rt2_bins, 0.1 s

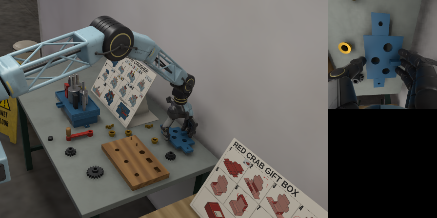R 937 143 45, 6 -1 -100, 100 -5 6, 92, tips 0 -57 176, 30 50 178, 0 58 178, -30 51 178. Base. Camera 86 -879 973, 51 69 -52, 83 -54 10

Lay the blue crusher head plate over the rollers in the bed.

0 128 128 128 128 128 128 125 128 128 128 128 128 128 128 128 128 128 128 128 128 128 128
